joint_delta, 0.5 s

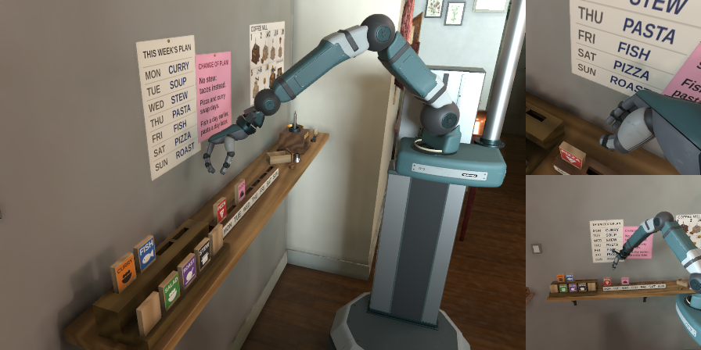R joints 59 38 89 9 40, 443 -577 175, 45 1 -90, 1 -100 0, 21, tips 15 29 125, 22 65 125, 4 65 126. Torso joints 669. Base. Camera 1390 -74 607, -86 -33 -39, -36 93 0

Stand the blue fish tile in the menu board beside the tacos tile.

R500501499501500501t500500500i500501501m500501500 B593500500
